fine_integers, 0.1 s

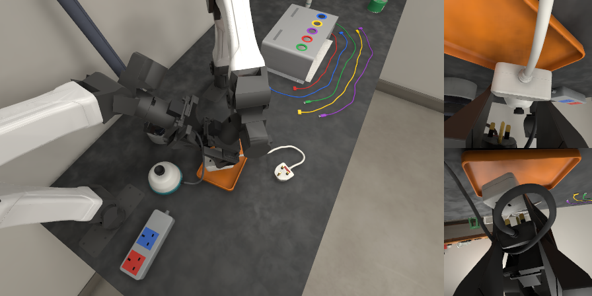R 184 -23 938, 75 33 -57, -39 92 2, 50. L 238 -10 868, -45 -42 -79, 58 -81 10, 59. Camera 394 -227 1413, -27 40 -88, 86 52 -3
18369,-2291,93750,-4228,21438,2473,4950,23849,-961,86810,26138,7902,-8336,5941

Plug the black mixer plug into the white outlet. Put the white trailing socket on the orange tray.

18661,-2969,92933,-4235,21265,2704,3950,23042,-1143,86917,26193,7614,-8641,5453
